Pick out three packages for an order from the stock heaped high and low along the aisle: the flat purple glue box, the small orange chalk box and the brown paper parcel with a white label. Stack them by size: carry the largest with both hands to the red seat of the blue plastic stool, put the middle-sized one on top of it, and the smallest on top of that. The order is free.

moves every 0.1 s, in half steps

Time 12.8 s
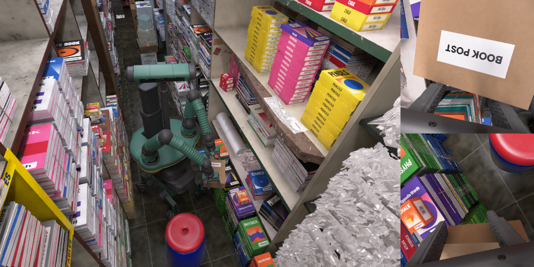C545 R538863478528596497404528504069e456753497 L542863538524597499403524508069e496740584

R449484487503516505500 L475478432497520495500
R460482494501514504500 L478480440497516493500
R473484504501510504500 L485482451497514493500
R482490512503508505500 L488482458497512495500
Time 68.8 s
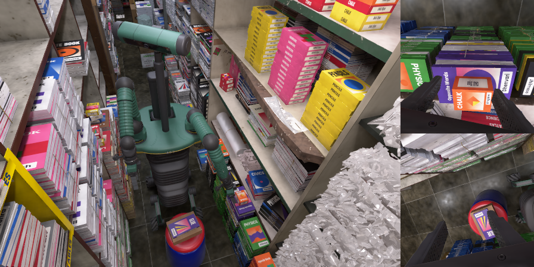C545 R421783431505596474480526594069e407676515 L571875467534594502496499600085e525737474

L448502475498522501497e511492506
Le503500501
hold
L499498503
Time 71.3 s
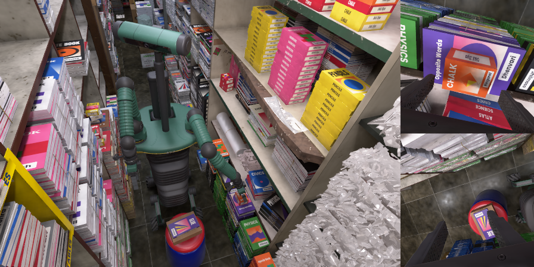C545 R421783431505596474480526594069e407676515 L591881476533594510471500596110e521754471

L503550501
L500544500
L499540503498500501497
L499534503
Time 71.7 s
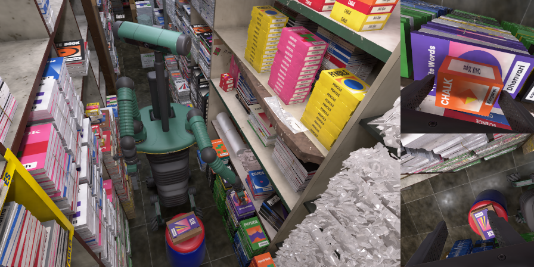C545 R421783431505596474480526594069e407676515 L591892476533594510471499596109e522765472

L498524501500500500497
L499512498499500498497
hold
L499496503500500500497
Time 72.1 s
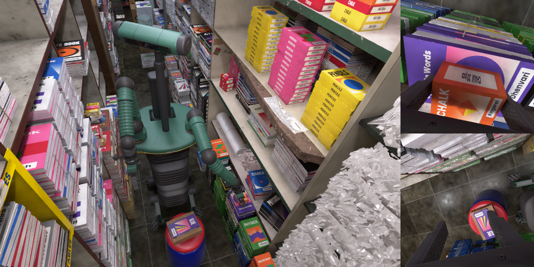C545 R421783431505596474480526594069e407676515 L591896476533594510471500596104e522769472

hold
L500496500500500500497
hold
L498496501498500501497
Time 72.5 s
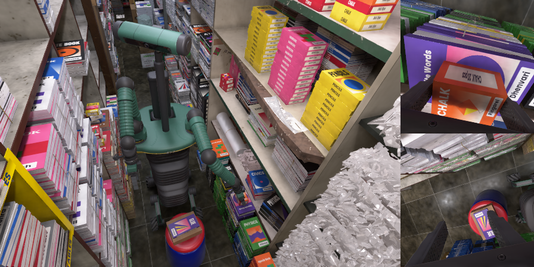C545 R421783431505596474480526594069e407676515 L591895476533594511471499596098e522769472

hold
L499496503500500500497
Le500500500
L499498503500500500497
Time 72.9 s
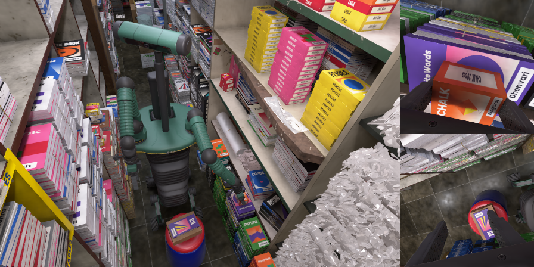C545 R421783431505596474480526594069e407676515 L591895476532594510471500596092e523768472

hold
L499498503500500500497
hold
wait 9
L497482499
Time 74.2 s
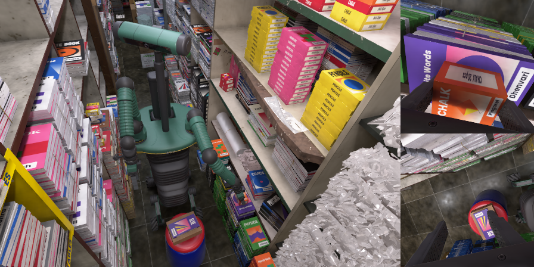C545 R421783431505596474480526594069e407676515 L591895476532594510471500596090e523768473

L495464498
L492442497
L485428496499502498500
L472422490499506498500
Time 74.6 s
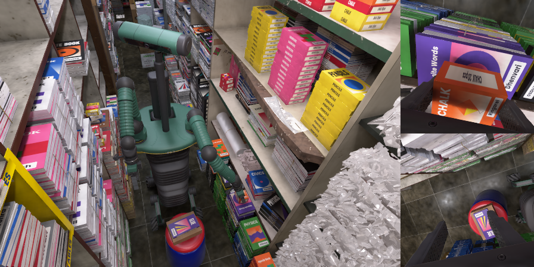C545 R421783431505596474480526594069e407676515 L589885475533594510472500596090e521757471

L456428484500512500500
L436452473500522500500e480430500
L419478468502532499500e516432513
L411496466503536501500e552440525
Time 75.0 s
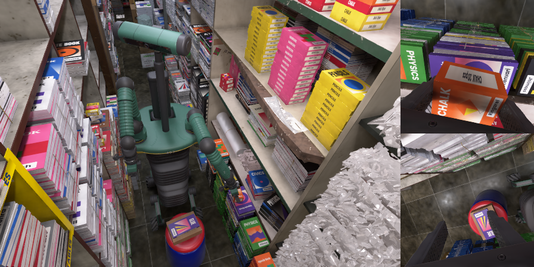C545 R421783431505596474480526594069e407676515 L577876470534594505487500599090e520741471

L412500462501536502500e550460524
L412502462500536500500e517484510
L409504461498538501500e490496498
L406504460498538501500e475500491
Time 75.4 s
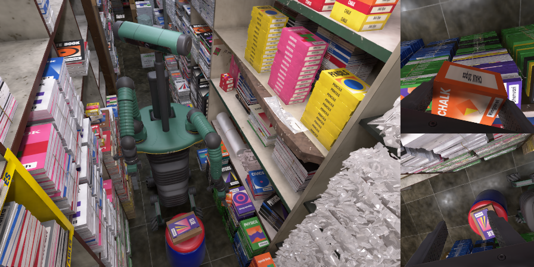C545 R421783431505596474480526594069e407676515 L558877461534594496514499599090e525736474

L407504462500536500500
L410504463500536500500
L410504463501536502500
L410504463499536503500
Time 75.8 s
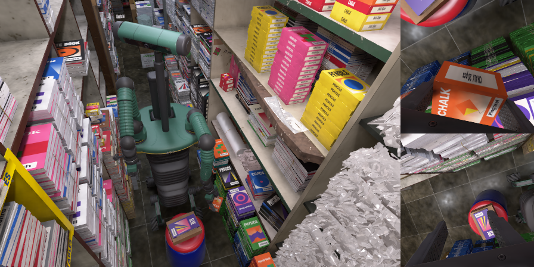C545 R421783431505596474480526594069e407676515 L539878453532594487540499592090e516737471

L407506462498538501500
L410506463500538500500
L407504462500536500500
L409504461498536501500
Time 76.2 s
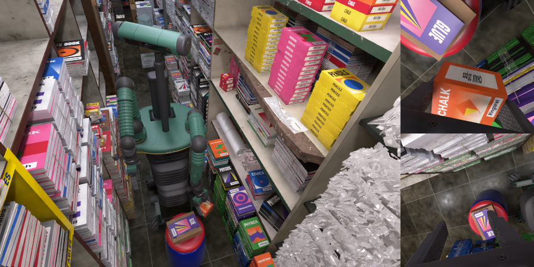C545 R421783431505596474480526594069e407676515 L519880444527594479564499577090e505739469

L407510462498536501500
L411522464500534500500
L413532465500532500500
L423544468500526500500
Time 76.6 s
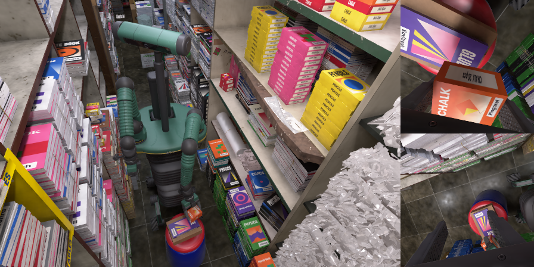C545 R421783431505596474480526594069e407676515 L500886436521594473581499558090e492745469

L434552472498522501500
Re498500494 L445552478498518501500e471562504
L455544482498514501500e488554503
L468532487498510501500e501540502
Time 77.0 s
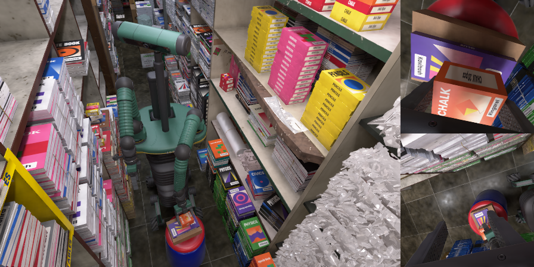C545 R421783431505596474480526594069e407676515 L488897431517594470588499547090e484757469

L479520492498506501500e503530501
L490508498e504516500
Le506504499
hold
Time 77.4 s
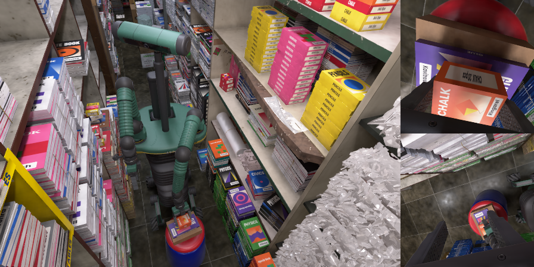C545 R421783431505596474480526594069e407676515 L485900430516594469590500544090e485761469

hold
hold
hold
L500496500
L501498497
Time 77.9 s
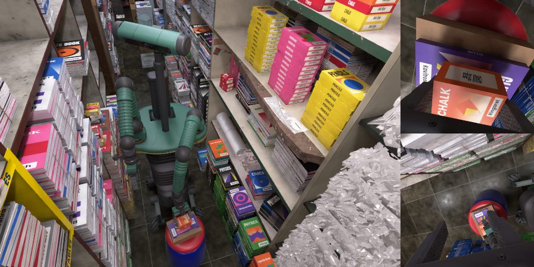C545 R421783431505596474480526594069e407676515 L485900429516594469590500544090e485761469

L503502497501500502500
L505506496
L505506496
L501506497
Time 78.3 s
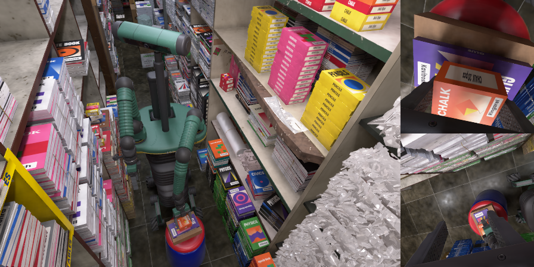C545 R421783431505596474480526594069e407676515 L486902428515594470590500545090e485763470

L500504500e504510500
L501506502e504512500
L501506502e504512500
L501506502e503512501
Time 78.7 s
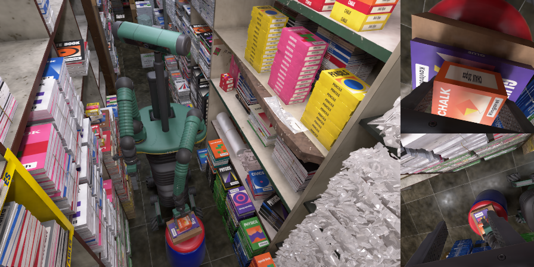C545 R421783431505596474480526594069e407676515 L485905428515594470590500545090e485765470

L501504502e503510501
L501504502e501508502
L501506502e496514502
L501506502e496514502
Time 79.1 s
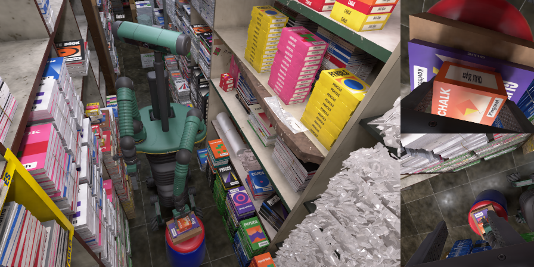C545 R421783431505596474480526594069e407676515 L485906428515594469590500545090e485767470

L501494502e504500498
hold
hold
L501496502
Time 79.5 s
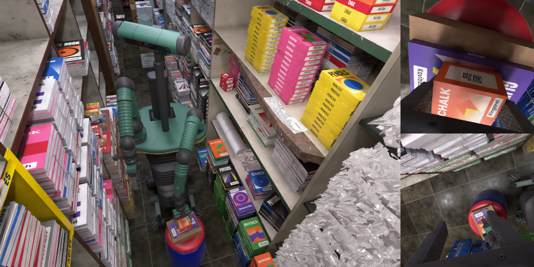C545 R421783431505597474480526594069e407675514 L486906428515594470590500545090e486767470

hold
hold
L500498500500500500520
hold
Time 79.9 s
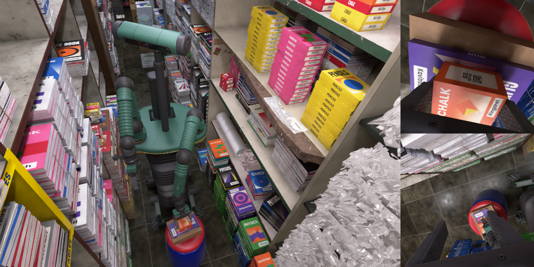C545 R421783431505596474480526594069e407675515 L485906428515594470589500545097e486767470

L501496502
hold
hold
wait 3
L501496502
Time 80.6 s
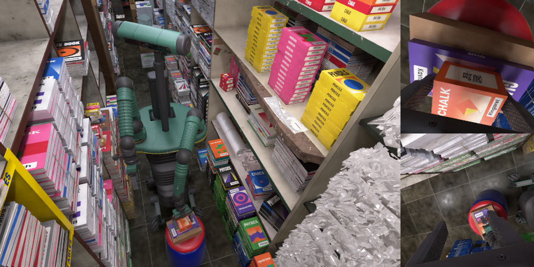C545 R421783431505596474480526594069e407675515 L486906428515594470590500545110e486767470

L499492503
L498476505
L498450510
L496424515
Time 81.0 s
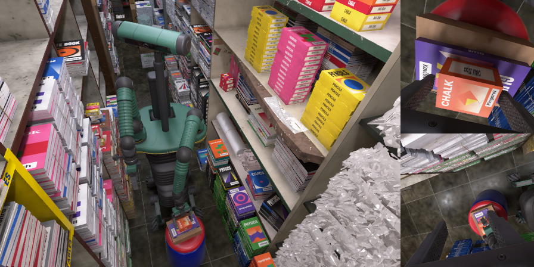C545 R421783431505596474480526594069e407675515 L485901429515594469590500545110e486762469

L491402519
L492390523
L492386523502500499500
L493394520
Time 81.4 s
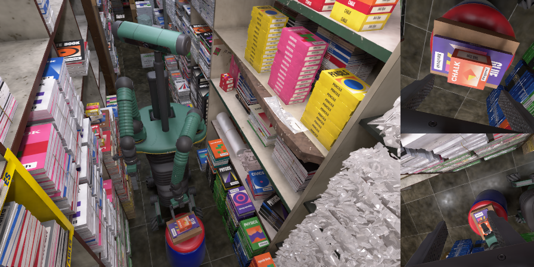C545 R421783431505596474480526594069e407675514 L483876433515594469590500544110e487740470

L495410518
L496436515
L498468510
hold
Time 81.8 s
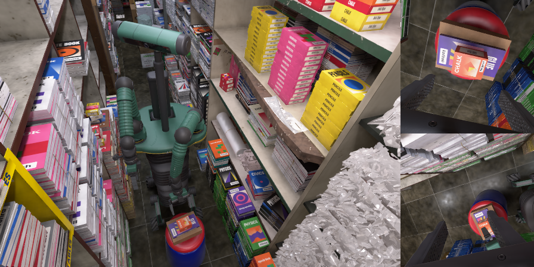C545 R421783431505596474480526594069e407675514 L482866435515594470590500544110e485726474

hold
hold
hold
hold
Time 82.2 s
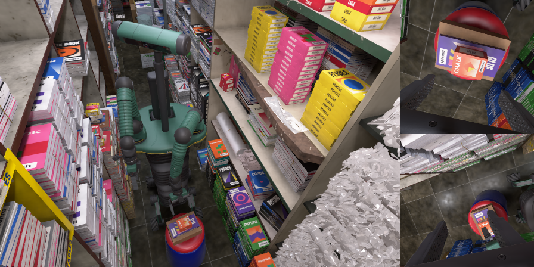C545 R421783431505596474480526594069e407675515 L482866435515594470590500544110e485726474

hold
hold
hold
hold
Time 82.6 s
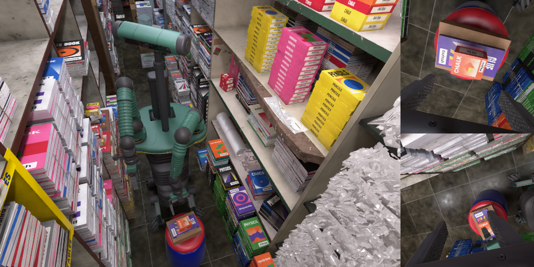C545 R421783431505596474480526594069e407675515 L482866435515594470590500544110e485727474

done
